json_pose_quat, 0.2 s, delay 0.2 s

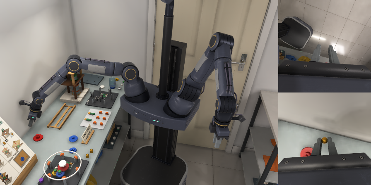R 502 -693 69, 25 -33 -91, -80 -60 0, 17. L 321 439 326, -1 0 -100, 86 50 0, 22. Base. Camera 1231 535 1165, -72 -41 -56, -50 86 2
{"right": {"position": [0.502, -0.693, 0.069], "rotation": [0.093, 0.874, -0.438, 0.188], "gripper": 0.017}, "left": {"position": [0.321, 0.439, 0.326], "rotation": [0.003, -0.498, -0.867, -0.001], "gripper": 0.022}, "base": [0.000, 0.000, 0.000]}

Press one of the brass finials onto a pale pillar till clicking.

{"right": {"position": [0.465, -0.699, 0.159], "rotation": [0.101, 0.858, -0.469, 0.184], "gripper": 0.000}, "left": {"rotation": [0.003, -0.498, -0.867, 0.000]}}
